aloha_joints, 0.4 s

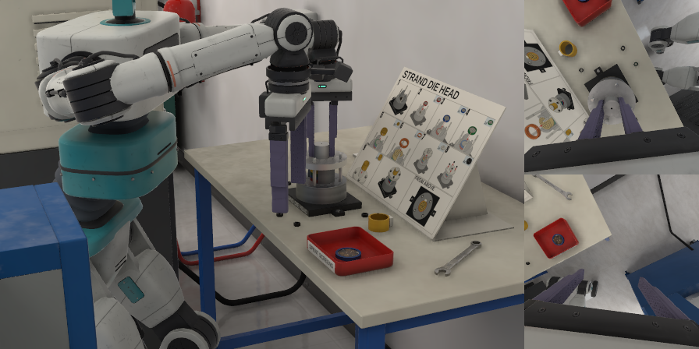R joints 110 57 -94 89 -79 103 -146, 480 -345 225, 0 0 -100, 0 -100 0, 128. L joints 87 45 -80 108 91 -98 -15, 437 193 123, 0 0 -100, -98 -22 0, 33. Torso joints 282. Base. Camera 762 -1642 706, -23 92 -32, 97 24 -2
[1.518, 0.794, -1.390, 1.888, 1.581, -1.714, -0.258, 0.26, 1.927, 0.989, -1.637, 1.557, -1.376, 1.804, -2.557, 1.00, 0.282, 0.000, 0.000, 0.000]

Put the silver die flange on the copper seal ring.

[1.519, 0.789, -1.393, 1.887, 1.577, -1.719, -0.255, 0.36, 1.927, 0.989, -1.637, 1.557, -1.376, 1.804, -2.557, 1.00, 0.282, 0.000, 0.000, 0.000]
